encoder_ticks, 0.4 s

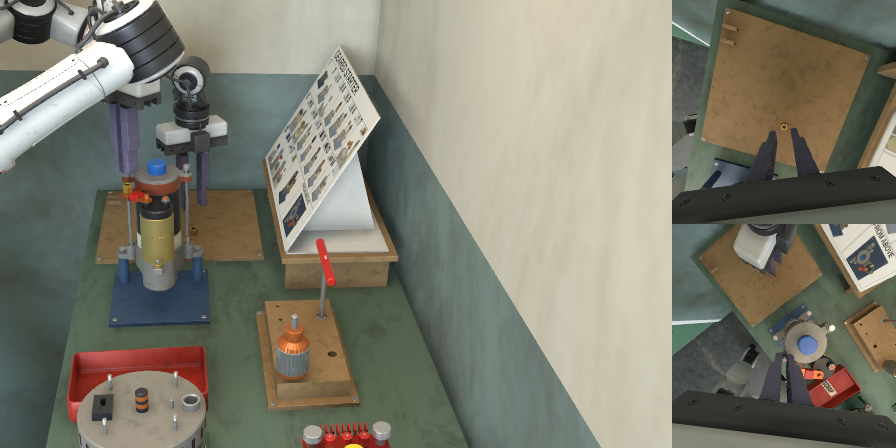R joints 119 8 -104 91 -61 81 57, 405 22 246, 0 0 -100, 35 -94 0, 9. L joints 99 16 -122 60 -66 70 127, 588 152 77, 0 0 -100, 100 0 0, 26. Torso joints 359. Base. Camera -68 -1226 846, 52 71 -47, 82 -56 7
3404,2139,864,3089,1353,2969,2699,9,3174,2228,659,2729,1291,2843,3496,26,359,0,0,2048

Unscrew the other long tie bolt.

3340,2149,939,3084,1289,3032,2145,0,3175,2228,659,2730,1291,2843,3496,26,359,0,0,2048
